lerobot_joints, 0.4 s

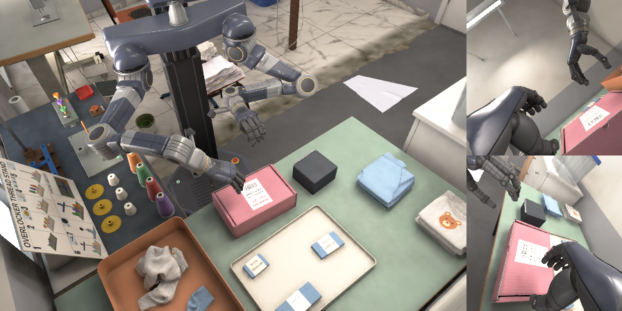R joints 28 86 -73 69 101 -74 -34, 567 -60 175, -1 -1 -100, 29 96 -1, 60, tips 15 10 124, 21 84 126, 4 85 125, -13 85 122, -27 87 110. L joints 45 58 -126 133 -49 -99 85, 432 100 170, 82 5 -56, -57 6 -82, 60, tips 15 -9 124, 21 -84 126, 4 -84 125, -12 -84 122, -27 -87 110. Torso joints 490. Base. Camera 1212 -219 1077, -63 19 -76, 38 92 -8
{"right_j1.pos": 28.4, "right_j2.pos": 86.2, "right_j3.pos": -72.9, "right_j4.pos": 69.2, "right_j5.pos": 100.6, "right_j6.pos": -74.1, "right_j7.pos": -34.2, "right_grip.pos": 62, "right_thumb_x.pos": 15.1, "right_thumb_y.pos": 9.7, "right_thumb_z.pos": 124.4, "right_index_x.pos": 20.8, "right_index_y.pos": 84.3, "right_index_z.pos": 125.5, "right_middle_x.pos": 4.3, "right_middle_y.pos": 84.7, "right_middle_z.pos": 125.0, "right_ring_x.pos": -12.5, "right_ring_y.pos": 85.0, "right_ring_z.pos": 121.9, "right_little_x.pos": -27.5, "right_little_y.pos": 86.6, "right_little_z.pos": 109.6, "left_j1.pos": 44.8, "left_j2.pos": 58.1, "left_j3.pos": -125.8, "left_j4.pos": 133.0, "left_j5.pos": -49.2, "left_j6.pos": -99.1, "left_j7.pos": 85.4, "left_grip.pos": 63, "left_thumb_x.pos": 15.0, "left_thumb_y.pos": -9.1, "left_thumb_z.pos": 124.3, "left_index_x.pos": 20.6, "left_index_y.pos": -84.1, "left_index_z.pos": 125.5, "left_middle_x.pos": 3.5, "left_middle_y.pos": -84.4, "left_middle_z.pos": 125.1, "left_ring_x.pos": -12.4, "left_ring_y.pos": -84.3, "left_ring_z.pos": 121.9, "left_little_x.pos": -27.4, "left_little_y.pos": -86.6, "left_little_z.pos": 109.5, "t1.pos": 490.4, "forward.pos": 0.0, "left.pos": 0.0, "turn_left.pos": 0.0}

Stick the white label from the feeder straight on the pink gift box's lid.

{"done": true}
